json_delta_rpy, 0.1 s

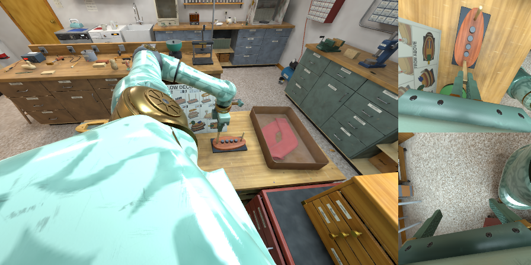R 16 -340 734, -37 -26 -89, 9 94 -31, 110. L 323 470 994, 0 -1 -100, -27 -96 1, 9. Base. Head 69 48. Camera 61 74 1484, 24 62 -75, 93 -36 0

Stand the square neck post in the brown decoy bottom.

{"left": {"position": {"x": -0.3, "y": -0.3, "z": -2.2}, "grip": 0.00}}
